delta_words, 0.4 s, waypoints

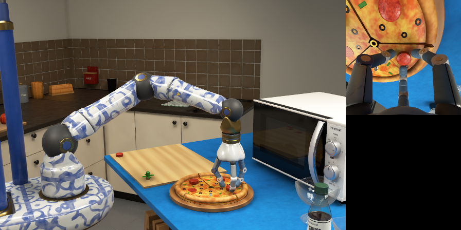R 178 535 1291, 0 100 0, 89 0 -46, 37, tips 0 -27 147, 23 13 147, -23 13 146. Base. Camera 579, 0 22 97, 100 2 0

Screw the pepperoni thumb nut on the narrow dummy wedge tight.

R right 1 near 1 ccw 52 close 1t500501500i500499500m500500500 B500500500
